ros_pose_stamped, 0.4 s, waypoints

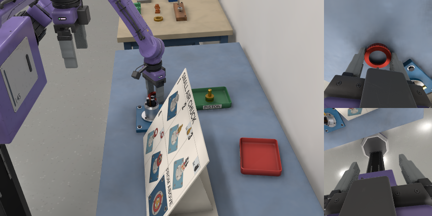R 342 -107 422, 0 0 -100, 0 -100 0, 94. L 478 325 14, 0 0 -100, 61 -79 0, 58. Base. Camera 626 -940 835, -8 82 -57, 100 6 -5
right_pose: {position: {x: 0.3417, y: -0.1070, z: 0.4218}, orientation: {x: -1.000, y: 0.000, z: -0.001, w: 0.000}}
right_gripper: {position: 0.0940}
left_pose: {position: {x: 0.4785, y: 0.3251, z: 0.0141}, orientation: {x: -0.946, y: -0.323, z: 0.000, w: 0.000}}
left_gripper: {position: 0.0583}
base: {forward: 0.0000, left: 0.0000, turn_left: 0.000}

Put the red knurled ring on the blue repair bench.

right_pose: {position: {x: 0.3425, y: -0.1066, z: 0.4217}, orientation: {x: -1.000, y: 0.000, z: 0.000, w: 0.000}}
left_pose: {position: {x: 0.4786, y: 0.3251, z: 0.0110}, orientation: {x: -0.946, y: -0.323, z: 0.000, w: 0.000}}
left_gripper: {position: 0.0802}
base: {forward: 0.0002, left: 0.0000, turn_left: 0.000}
